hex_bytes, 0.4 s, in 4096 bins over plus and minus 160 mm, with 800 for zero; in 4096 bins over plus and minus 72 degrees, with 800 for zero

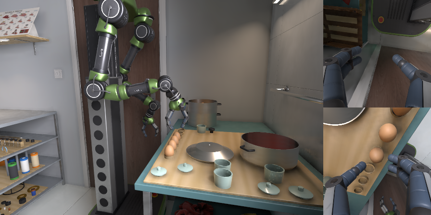R 77 266 923, -3 100 -1, -96 -3 -28, 44, tips 0 -31 145, 12 30 147, -12 30 147. L -90 452 1330, 14 99 -3, -96 15 23, 64, tips 0 41 145, 12 -40 146, -12 -40 146. Base. Camera 1163, 0 18 98, 100 1 0

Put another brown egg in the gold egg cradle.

7FA7F18BC8008008009B18007D27FC8008258018008248008008008008008008007DE800800800800800800800800800800800800
